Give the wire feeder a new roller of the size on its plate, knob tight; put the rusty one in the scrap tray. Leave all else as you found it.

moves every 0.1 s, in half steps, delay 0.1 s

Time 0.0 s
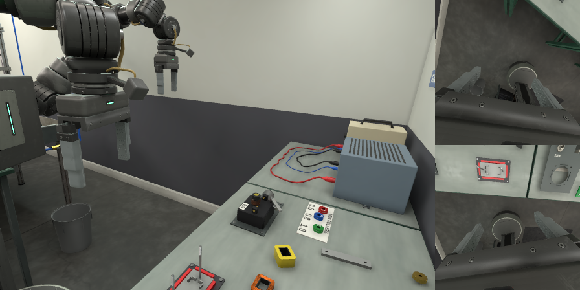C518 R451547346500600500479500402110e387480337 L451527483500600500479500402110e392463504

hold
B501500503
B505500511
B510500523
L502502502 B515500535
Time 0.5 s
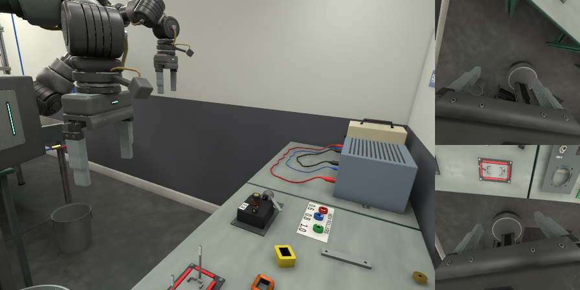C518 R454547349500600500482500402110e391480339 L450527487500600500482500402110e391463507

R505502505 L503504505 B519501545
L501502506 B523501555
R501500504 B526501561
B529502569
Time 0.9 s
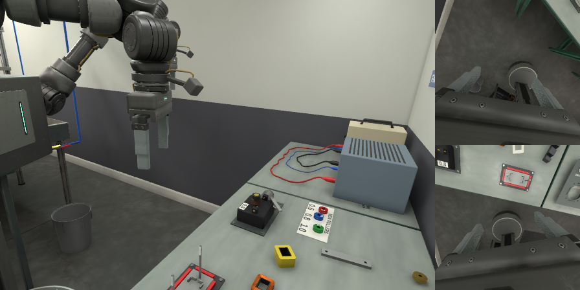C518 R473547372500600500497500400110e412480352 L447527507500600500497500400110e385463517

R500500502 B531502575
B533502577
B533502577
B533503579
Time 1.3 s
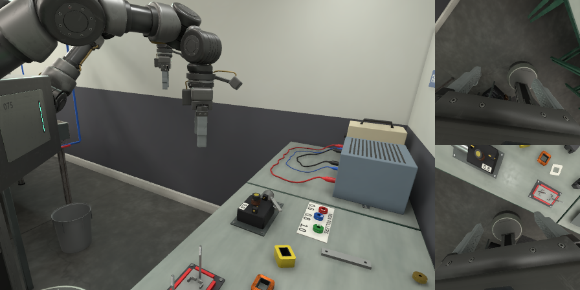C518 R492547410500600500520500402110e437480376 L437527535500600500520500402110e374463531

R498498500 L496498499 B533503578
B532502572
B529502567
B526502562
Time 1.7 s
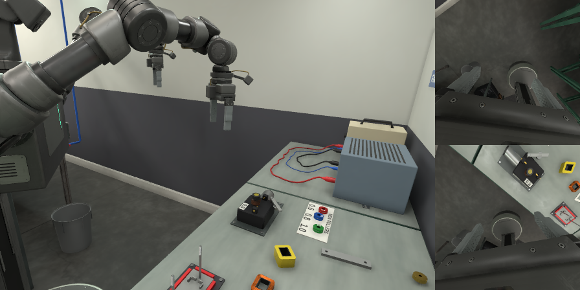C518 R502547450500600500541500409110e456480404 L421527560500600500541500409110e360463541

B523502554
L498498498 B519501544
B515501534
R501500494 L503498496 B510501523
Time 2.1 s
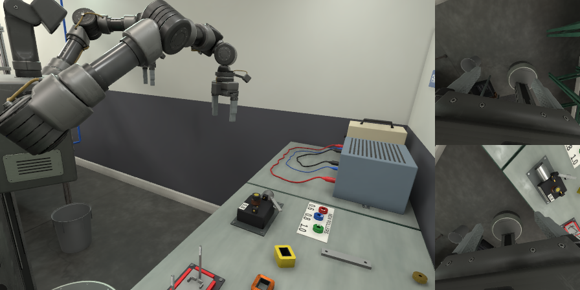C518 R504547475500600500554500416110e465480424 L408527573500600500554500416110e351463546

B505501512
R501498492 L503498494 B504501500
B510501488
B521500474
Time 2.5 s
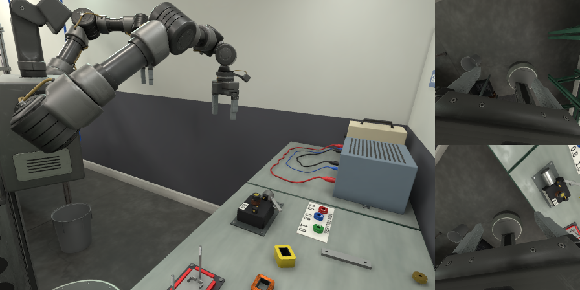C518 R505547477500600500555500416110e468480426 L408527574501600500554500416110e352463548

B531499459
R512508502 L514506504 B540499447
B547498439
R503500494 L505498497 B555497429
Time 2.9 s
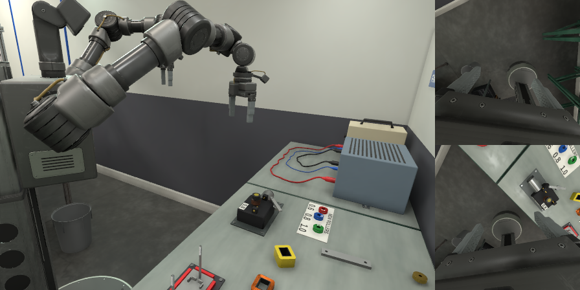C518 R526547464500600500542500409110e481480418 L444527574500600500542500409110e383463555

B559496424
B561495421
L505500497 B562495420
B561495424
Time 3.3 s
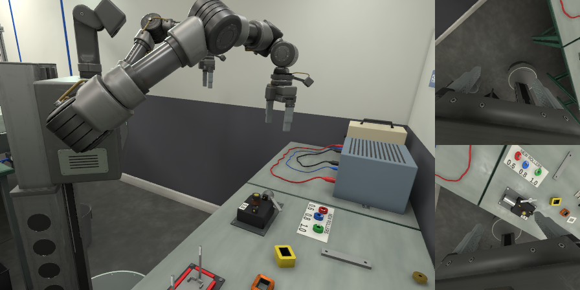C518 R554547436500600500521500402110e499480401 L499528562500600500521500402110e435463557

B559495427
B553496433
B548497442
L496498501 B540497453
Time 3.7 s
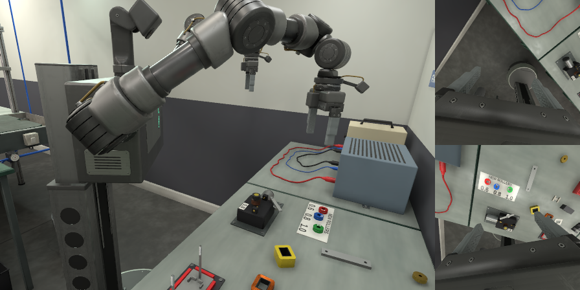C518 R573548406500600500501500400110e512480384 L544527540500600500501500400110e481463549

B531498462
R493496503 L491498503 B520498476
B510499490
R493496507 L489496506
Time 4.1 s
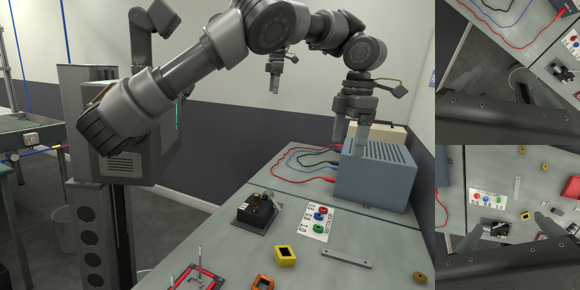C518 R579548393499600500492500400110e517480376 L561527529500600500492500400110e499463543

hold
hold
hold
hold
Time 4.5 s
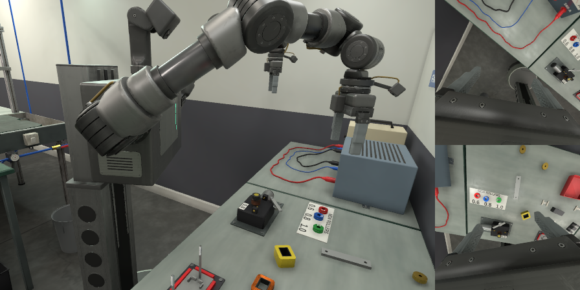C518 R578547395500600500493500400110e517480377 L560527531500600500493500400110e498463544

hold
hold
hold
R500498500 L500500500
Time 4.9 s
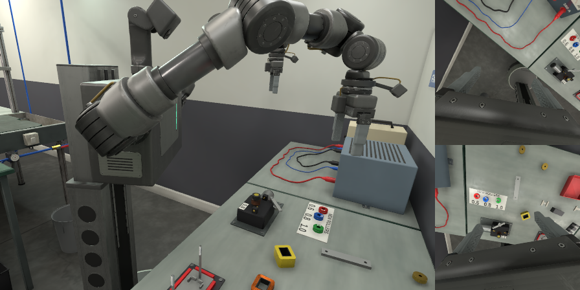C518 R578547394500600500492500400110e517480376 L560527530500600500492500400110e499463543

hold
R500500498500500500460 L500500498500500500460 B500500500
R489508490500492500460 L497504491500518500500
R473518480500480500460 L493510481500542500500e490492496
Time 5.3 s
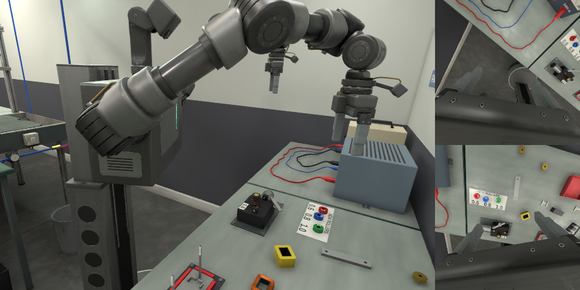C518 R578548394500600500494500400109e517480375 L560527530500600500489500401090e499463544

R453530462500466500500e476482409 L489518466500570500500
R437540448500456500460e468484392 L485522453500590500500
R428544440502450500464e463490387 L484524447500602500500
R426546440502446500500 L484526449500606500500e500500502
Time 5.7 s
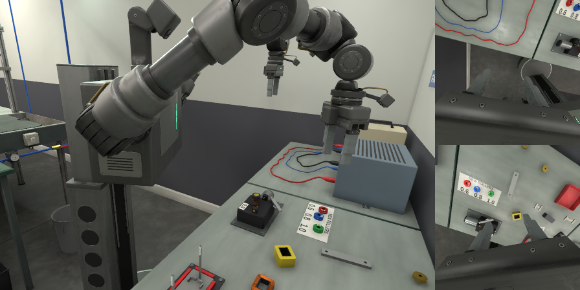C518 R567555385500600500522500402051e511477355 L558532522500600500436500423070e497461543

R426548440500444500500 L485530451500608500500e511512510
R428548442500446500500 L485530451498608500500
R428550442500446502500 L486530449498608500500e516512504
R426548440500446502500e464524418 L486526449500608500500e516510499
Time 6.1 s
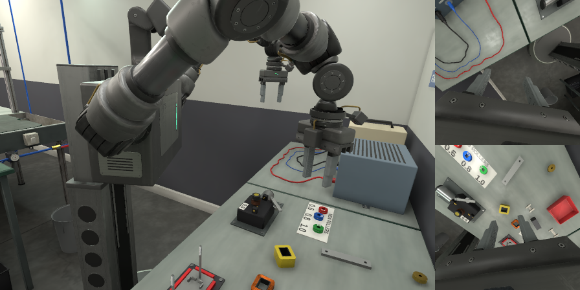C518 R552565373500600500557500418044e503478336 L555538512500600500401500488070e499463544

R428546440500448500500e467538412 L484526449500606500500e517510495
R430546443500448500500e467544416 L486528449500606500500e521512495
R441540450500456502500 L486528449500606500500
R455530463500466502500 L486528449500608500500e526516492
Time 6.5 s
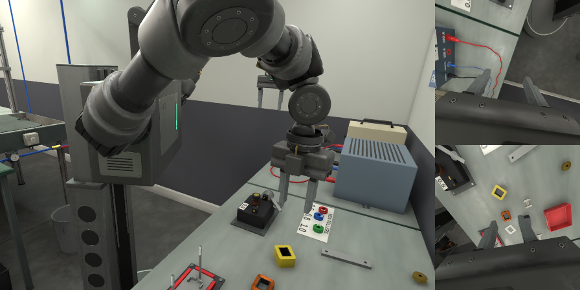C518 R539574361500600500582500443044e496485320 L552543501500600500419500558070e503465542

R473518480500480500500 L485528451500608500500
L485530451498608502500
L485528451498606502500
L486528449500606500500
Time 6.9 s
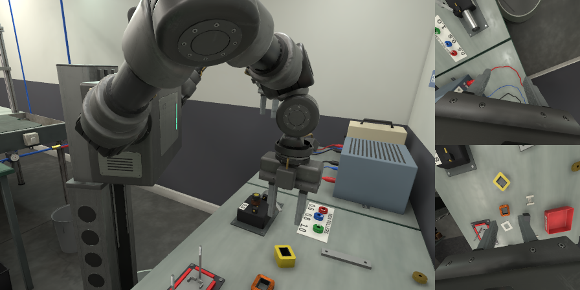C518 R535576359500600501587500451044e493487316 L549549491500600500480500598070e507467539

L486528449500608500500e511494465
L484528449500606500500e510494463
L484528449498606500500e510496463
L486528449498606500500
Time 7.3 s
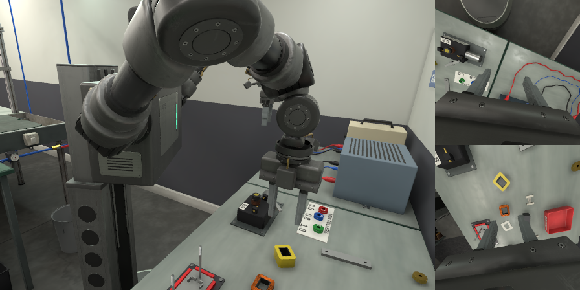C518 R535577359500600501587500450044e494487317 L546555481500600500552500585070e510466531

L485528451500608500500
L486528449500608500500
L486528449500608500500e511498455
L486528449498608502500e509498453
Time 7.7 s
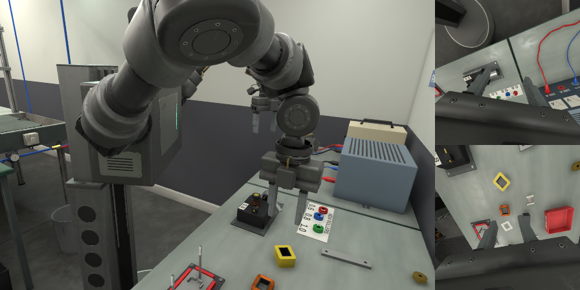C518 R535576359500600500587500450044e494487317 L543561470500600500596500527070e512466522

L486526449498608500500
L484528449500608500500
L484528449500606500500
L486528449500606500500
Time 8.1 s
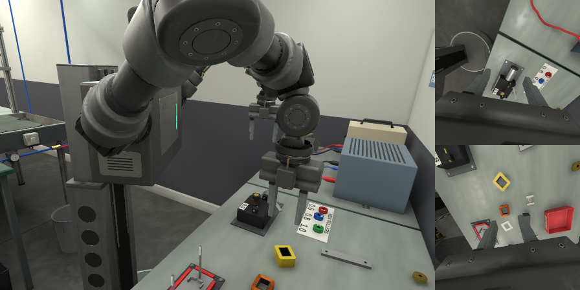C518 R535576359500600500587500450044e494487317 L540566460500600500589500454070e514466512

L486528449500608500500e504504446
L484530447500608502500e501504439
L483532443500604502500e502508436
L482536434498598500500e505512430
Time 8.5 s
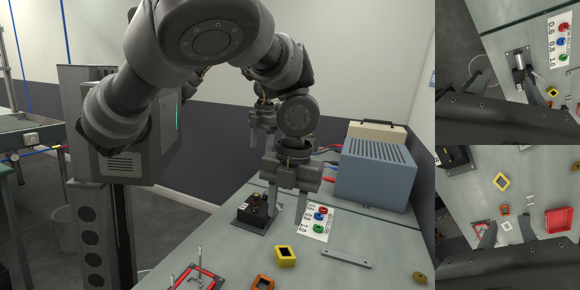C518 R535576359500600500587500450044e494487317 L537572449500600501534501406070e515468500

L480536432498582500500
L480536436500560500500
L479538428500536500500
L476546417500518500500
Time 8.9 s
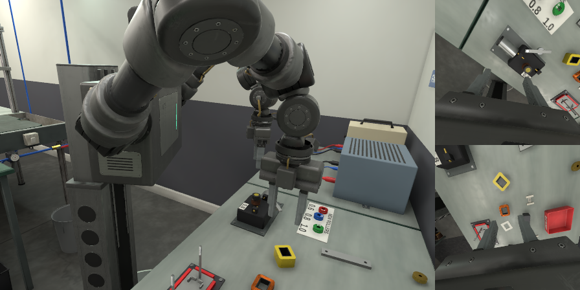C518 R535576359500600500587500450044e494487317 L533580436500600501490501401070e516472485

L478544422
L483534441498502500500
L489520464
L495510483
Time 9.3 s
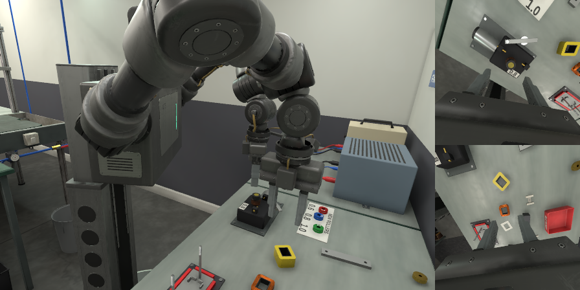C518 R535577359500600501587500450044e494487317 L529587423500600500486500401070e517478473

hold
L498500498
hold
L500500500
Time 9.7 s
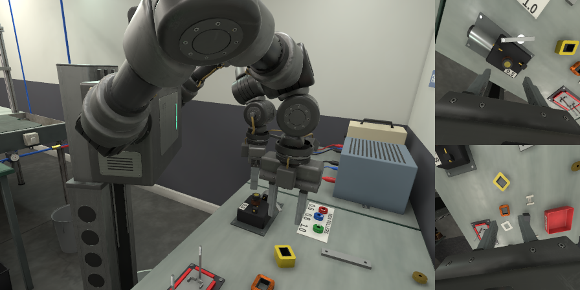C518 R535576359500600501587500450044e494487317 L529588422500600500487500401070e517479473

hold
hold
L502508502500506500474
L506516501500512500500
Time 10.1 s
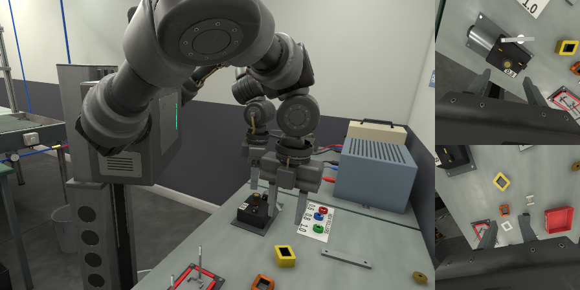C518 R535576359500600500587500450044e494487317 L529588422500600500485500401070e517479473

L512526502500520500500
L514532502500524500500
R500500500 L512536502500524500500e521532495
L510538502500518500500e523536495
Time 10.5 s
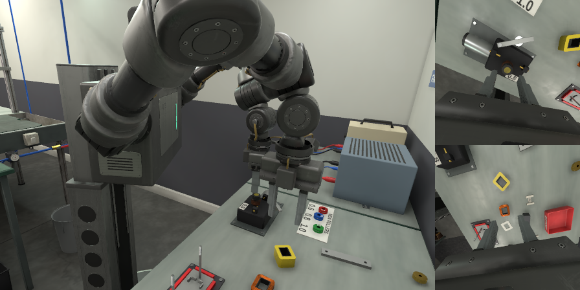C518 R535576359500600501587500450044e494487317 L531594422500600500471500404044e520483471

L506536501500510500500e519532495
L502532502
L500520500
hold
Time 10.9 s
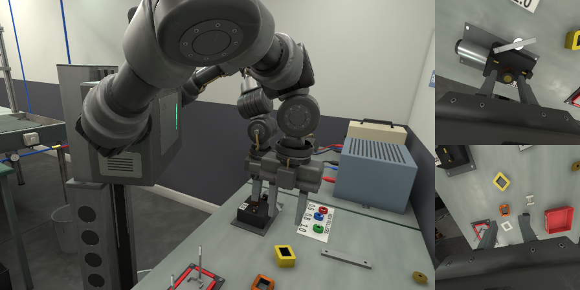C518 R535577359500600501587500450044e494487317 L532601422499600500466500406044e523488470

L500500500
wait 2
L500500500500500500460
L500500500500500500460
L500500502500500500460
L500500502500500500460
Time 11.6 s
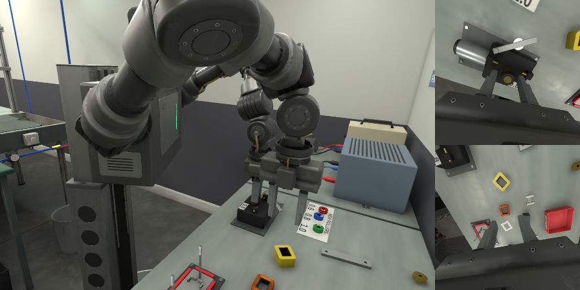C518 R535576359500600501587500450044e494487317 L532601422500600500466500406033e523488470

hold
hold
L500498500500474500500
L500494500500426500500e525524520
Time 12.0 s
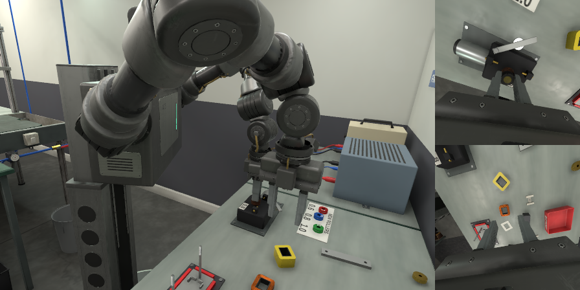C518 R535577359500600501587500450044e494487317 L532601422500600500467500406025e523489470

L500492500500386500500
L500492500500370500500
L500492500500370500500
L500492500500370498500
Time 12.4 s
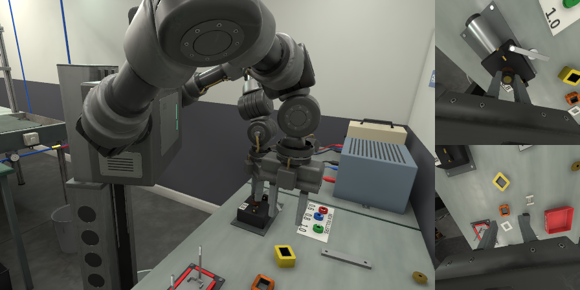C518 R536577359500600501587500450044e494487317 L532601422499600500541501409025e529495474

L500492500500370498500
L500492500500370498500
L500492500498370500500
L500492500498372500500
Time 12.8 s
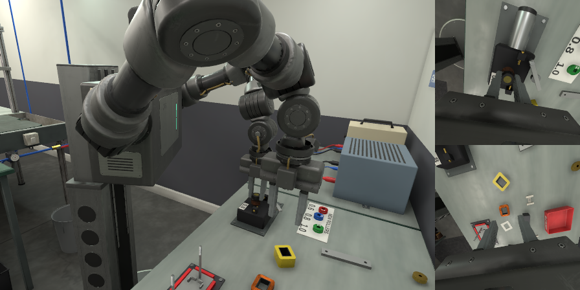C518 R535577359500600501587500450044e494487317 L532601422500600500597500475025e533501477

L500492500500370498500e511518510
L500492500500370498500e507516505
L500492500500370500500e505510505
L500492500500372500500e505510505
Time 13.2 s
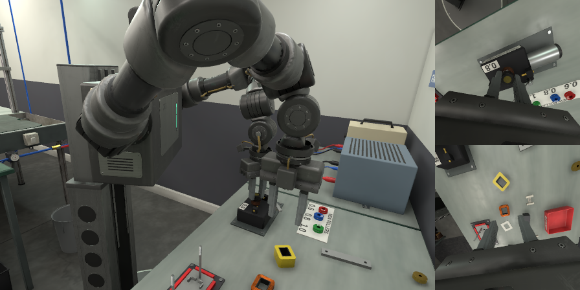C518 R535577359500600501587500450044e494487317 L532601422500600500580500561025e535506479

L498492500500372498500e506512503
L498492500500370498500e507518505
L498492500500372500500e504510503
L498492500500372500500e498494500
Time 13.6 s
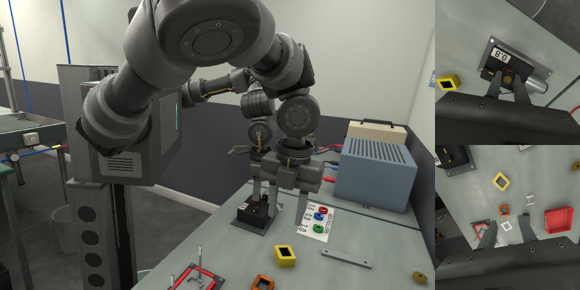C518 R536577359500600501587500450044e494487317 L532600422500600500502500600025e537509480

L498492500500372500500e496490497
L498492500500370500500e498496498
L498492500500372500500e498494500
L498492500500372500500e498498498
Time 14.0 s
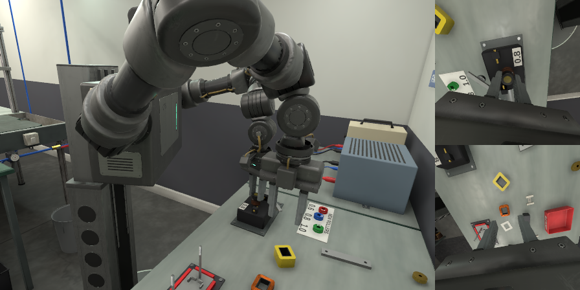C518 R535577359500600500587500450044e494487317 L532600422500600500423500564025e536509479

L498492500500370500500e496490497
L500492500500370500500e500498500
L500492500500370500500e498496500
L500492500500370500500e498498500
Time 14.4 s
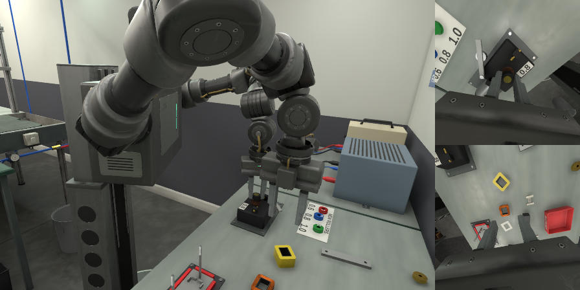C518 R535577359500600501587500450044e494487317 L532600422500600500402500480025e536509479

L500492500500398500500e500498502
L500492500500444500500
hold
hold
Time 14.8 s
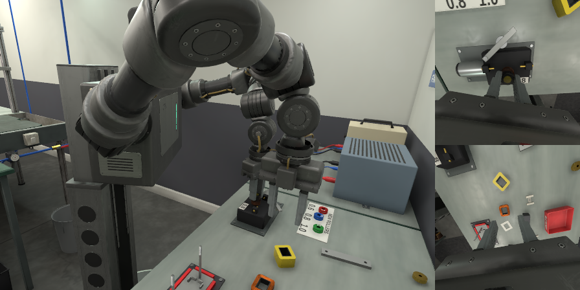C518 R535577359500600501587500450044e494487317 L532600422500600500429500430025e537509479

L500492500500500500500
hold
L500492500500500500516
hold
hold
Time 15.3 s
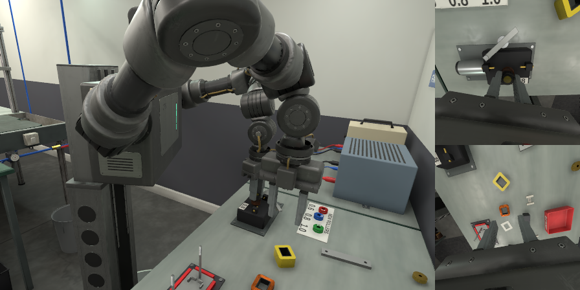C518 R535577359500600501587500450044e494487317 L532600422500600500429500429036e536509479

hold
L498502500500510502500
L500506500500552502500
L500508502500596500500
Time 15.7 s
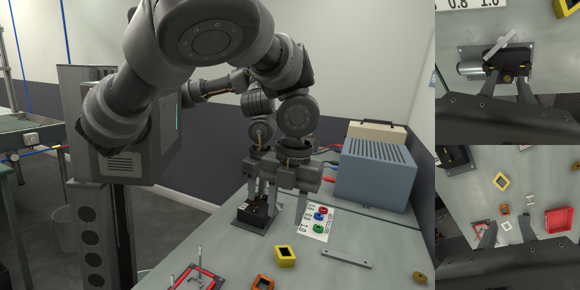C518 R535577359500600501587500450044e494487317 L532600422500600500421500439041e536509479

L500504502500622500500e489474492
L498500500500628500500
L500498500500630500500
L500500500500628500500e485472492
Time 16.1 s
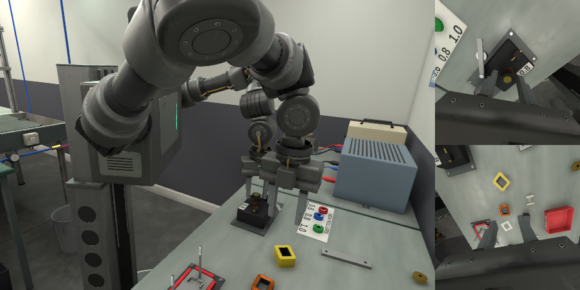C518 R535577359500600501587500450044e494487317 L532600422500600500402500521041e534504478

L500500500500630500500
L500500500500630500500
L500498500500628500500e483472489
L500498500500630500500
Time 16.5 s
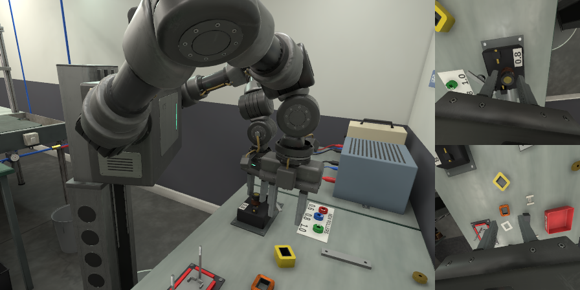C518 R535577359500600501587500450044e494487317 L532600422500600500455500589041e531498476

L500498502500630500500
L498500502500630500500e481474489
L500500500500630500500e491486495
L500500500500628500500
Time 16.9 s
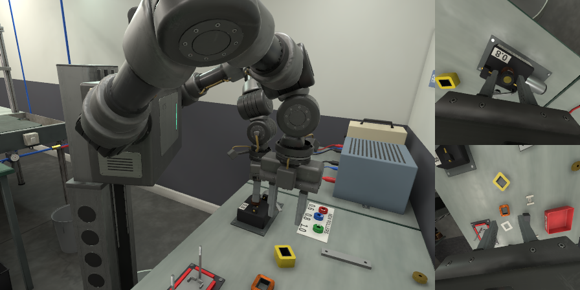C518 R535577359500600501587500450044e494487317 L532600422501600500543500590041e528494474

L500500500500628502500e504504503
L500500500500628500500
L500500500500630500500e504504503
L502498502500630500500
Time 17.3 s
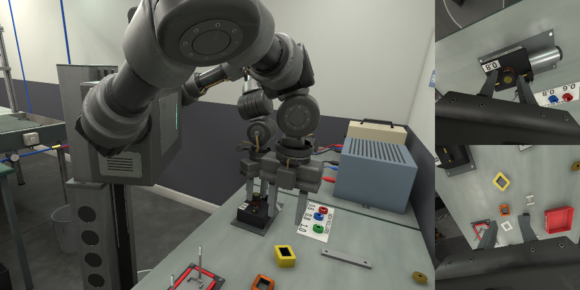C518 R535577359500600500587500450044e494487317 L532600422500600500597500524041e528493473

L500498500500630502500e502502502
L500498500500630500500e504504503
L498500500500630500500
L500500502500622500460e498498498
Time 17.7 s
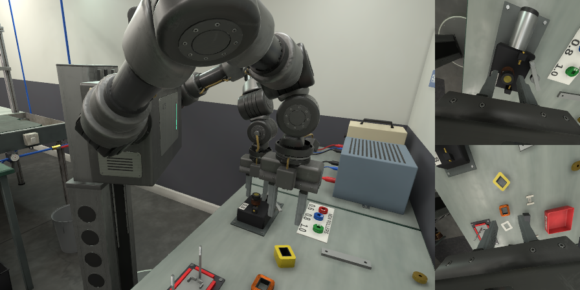C518 R535576359500600500587500450044e494487317 L532600422500600500579500438041e528493474

L500500500500578500500
L500500500500532500500
L500500500500506500500
L500500500500492500500
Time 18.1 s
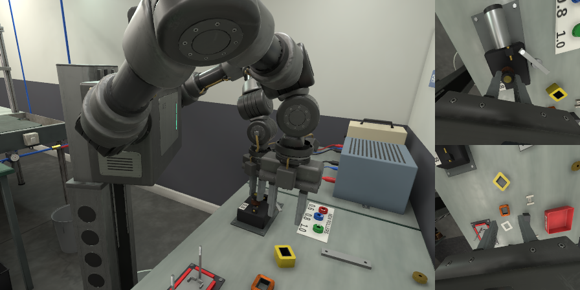C518 R535577359500600501587500450044e494487317 L532600422500600500552500415026e527493473

L500496500500450500500
L500492500500404500500
L500492500500378500500
L500492500500372500500
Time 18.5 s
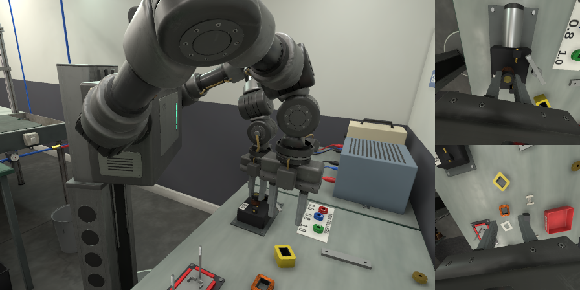C518 R535577359500600501587500450044e494487317 L532600422500600500589500454026e530497475

L500492500500372500500
L500492500500370500500
L500492500500372500500
L500492500500370500500e511518510
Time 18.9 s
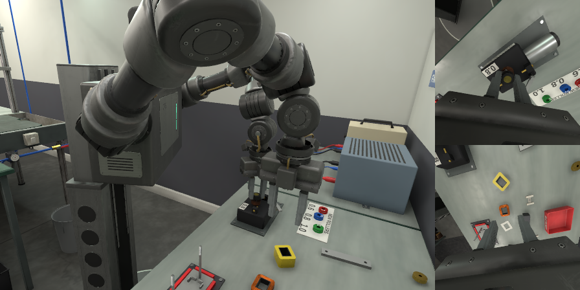C518 R535577359500600501587500450044e494487317 L532600422500600500591500541026e534503478

L498492500500370500500
L498492500500370500500
L498492500500370500500
L498492500500370500500e507514507
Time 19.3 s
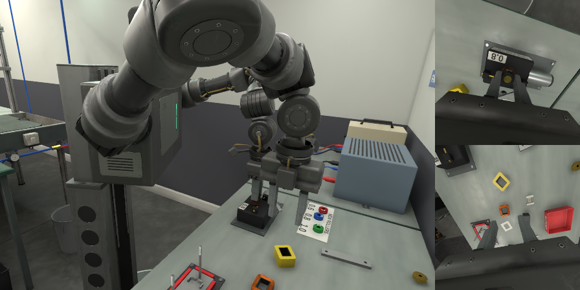C518 R536577359500600501587500450044e494487317 L532600422500600500525500597026e536508479

L498492500500370500500e500496502
L498492500500372498500e500496502
L498492500500370498500e496490499
L498492500500370500500e500498502
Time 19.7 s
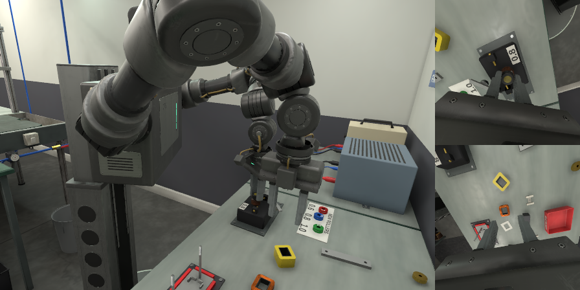C518 R535577359500600501587500450044e494487317 L532600422500600500439500579026e536509479

L498492500500372500500e496488499
L498492500500370500500e500496502
L498492500500372498500e498494500
L498492500500372498500e498492502
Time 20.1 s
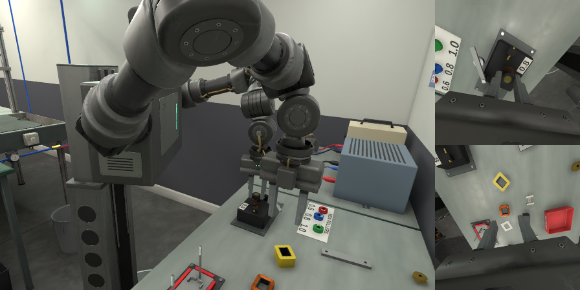C518 R535577359500600500587500450044e494487317 L532600422500600500400500502026e536508479

L500492498500372500500e502502502
L500492498500378500500e505512505
L500492500500418500500
hold
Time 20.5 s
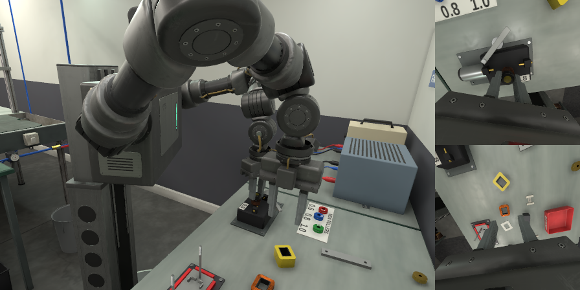C518 R535577359500600500587500450044e494487317 L532600422500600500427500432026e537510479

hold
hold
L500492500498500500515
hold
hold
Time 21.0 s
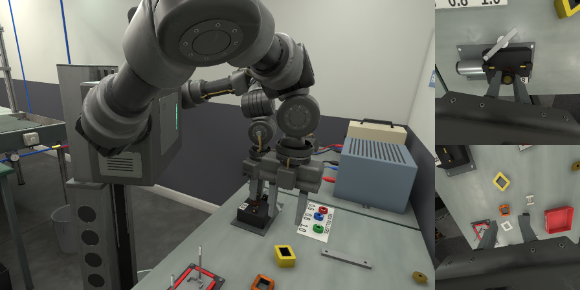C518 R535577359500600501587500450044e494487317 L532600422500600500429500430028e537510480

hold
L500502500500508500500
L500504500500550500500
L500506500500596500500
